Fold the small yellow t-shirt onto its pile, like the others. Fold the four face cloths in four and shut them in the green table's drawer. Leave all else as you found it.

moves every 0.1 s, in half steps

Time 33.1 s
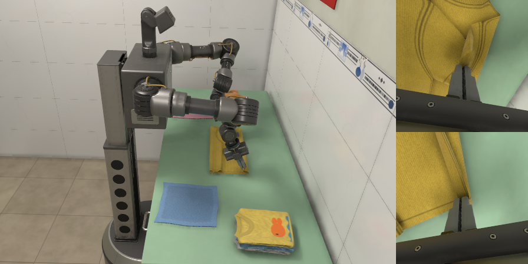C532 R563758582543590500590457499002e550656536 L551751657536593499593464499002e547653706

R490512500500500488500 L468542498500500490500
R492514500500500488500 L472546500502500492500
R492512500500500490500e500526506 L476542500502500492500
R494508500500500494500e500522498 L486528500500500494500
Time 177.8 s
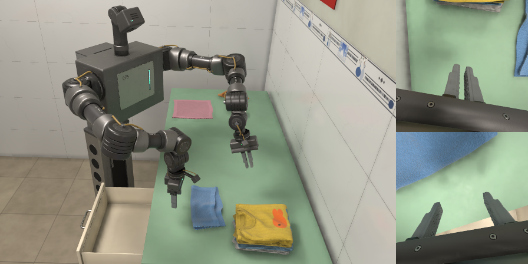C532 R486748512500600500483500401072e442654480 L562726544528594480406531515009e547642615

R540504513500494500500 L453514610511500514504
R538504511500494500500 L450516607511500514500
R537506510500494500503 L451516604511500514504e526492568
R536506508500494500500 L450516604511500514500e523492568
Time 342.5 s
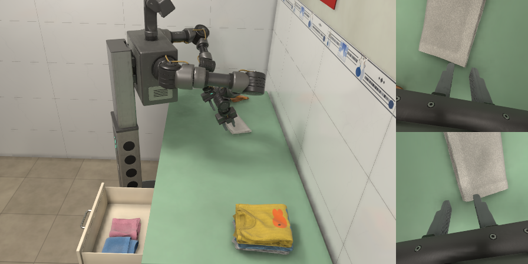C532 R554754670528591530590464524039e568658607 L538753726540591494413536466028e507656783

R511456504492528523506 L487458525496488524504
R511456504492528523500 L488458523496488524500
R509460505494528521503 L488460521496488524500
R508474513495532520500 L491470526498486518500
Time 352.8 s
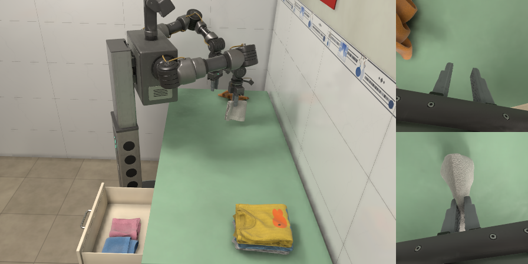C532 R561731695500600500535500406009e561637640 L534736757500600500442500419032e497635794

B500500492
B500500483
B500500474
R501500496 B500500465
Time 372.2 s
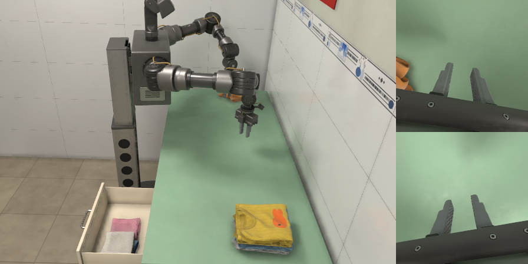C532 R566734619500600500567500426032e552639570 L553736733500600500425500434032e521635780

B500500571
B500500565
B500500560
B500500553
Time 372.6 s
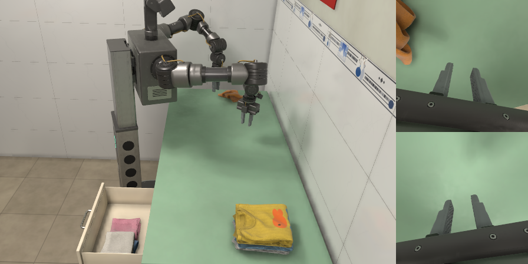C532 R572734649500600500581500442032e567639594 L534737757500600500441500419032e497635794

B500500547
R501500498 L501500498 B500500540
B500500533
B500500525
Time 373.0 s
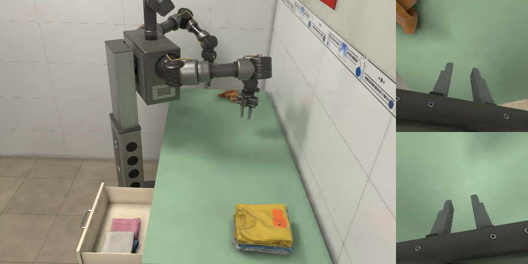C532 R573734665500600500588500452032e574639610 L522737768500600500451500413032e481635800

R500500496 L501498498 B500500517
L502498496 B500500509
hold
hold
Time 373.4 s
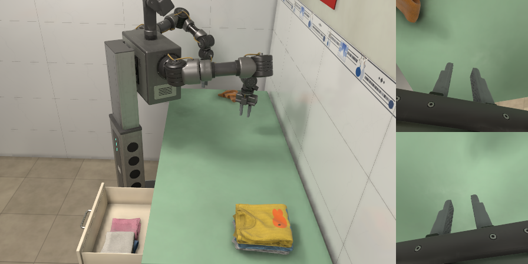C532 R573734669500600500589500455032e576639614 L518736771500600500454500411032e476635802

hold
hold
L535502503501488494503
L571504506501476485504
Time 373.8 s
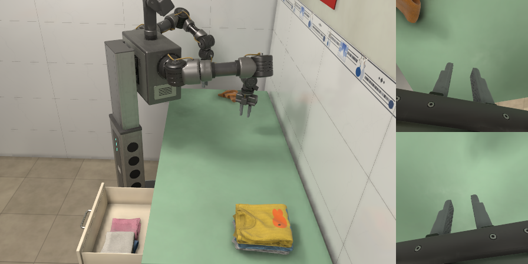C532 R573734669500600500589500455032e576639614 L520736771501600500456500410034e477636801

L598506507501468480500
L598508507501468480500
L598508507501468480500
L597506509504468480505
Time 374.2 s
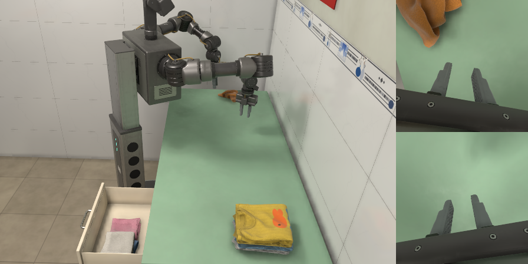C532 R573734669500600500589500455032e576639614 L536738772511599502473505404036e483640797

L597506509504468480500
L598506507502468479500
L598506507502468479500
L597506509502468479504
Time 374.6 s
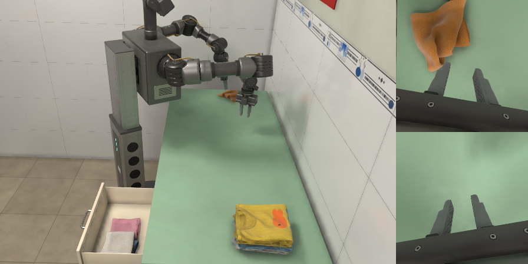C532 R573734669500600500589500455032e576639614 L555739773523597507495509400041e490644791

L597506509502468479500
L591506508503470481500e542524450
L562504503503480486500e530512461
L529500502e514504482
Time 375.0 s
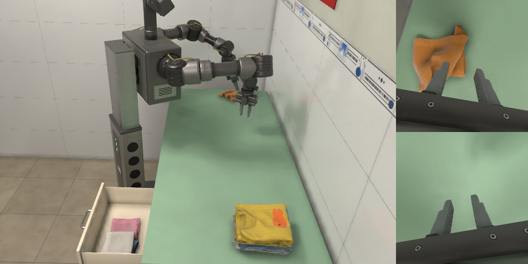C532 R573734669500600500589500455032e576639614 L572740775533593514516509402045e497649781

hold
hold
hold
hold
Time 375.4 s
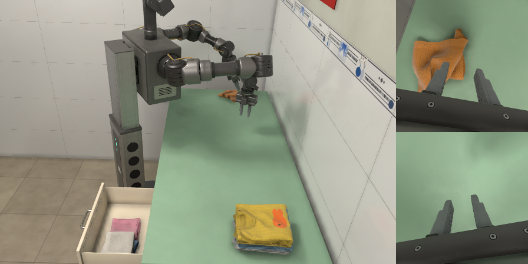C532 R573734669500600500589500455032e576639614 L574740775534593515518510402045e497649781

L471510521497504510504
L442520544493510517507
L421526562492512523500
L419528563492514523506
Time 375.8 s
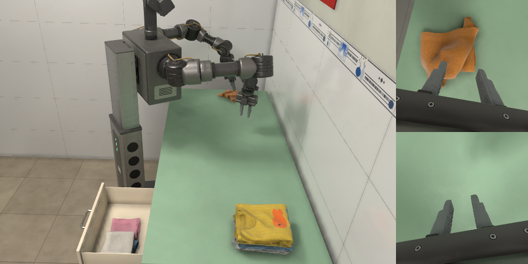C532 R573734669500600500589500455032e576639614 L566743782527596511512508401052e493649787

L421526560491514525500
L423528554492514523500
L444532538493510517500
L464540521496508512500
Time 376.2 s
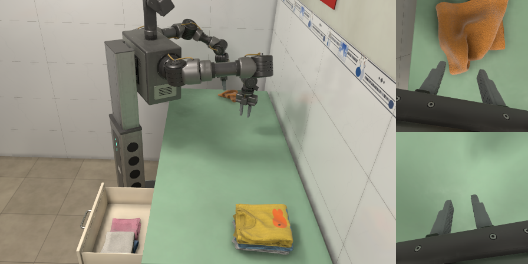C532 R573734669500600500589500455032e576639614 L552748792514599505503504400056e488651793

L476544510497506510500
L483542507498504508500
L487528502
hold
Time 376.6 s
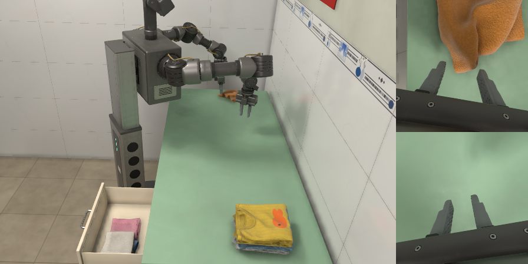C532 R573734669500600500589500455032e576639614 L548756793508600503500503400056e489655792

hold
hold
L500500500
L500506500
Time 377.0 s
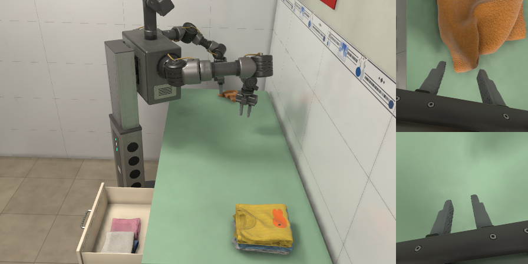C532 R573734669500600500589500455032e576639614 L548756793509600503500503400056e489655792

L499516497499502502500
L497524496500502504503
L497526496500500504500
L498526495498500504504
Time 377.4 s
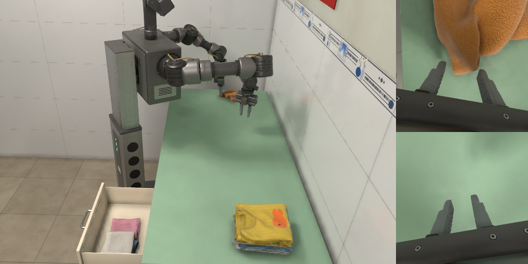C532 R573734669500600500589500455032e576639614 L547760793507600503499503400056e490658790

L497526494498500504500
L497522496
hold
hold
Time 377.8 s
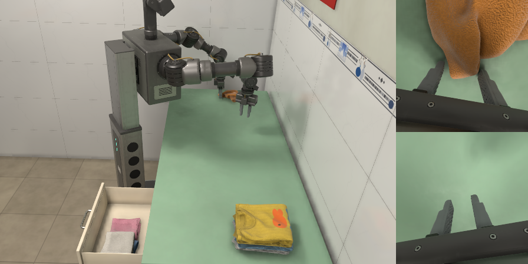C532 R573734669500600500589500455032e576639614 L547764792505600502499502400060e491661788

hold
L498500499500500500490
hold
hold
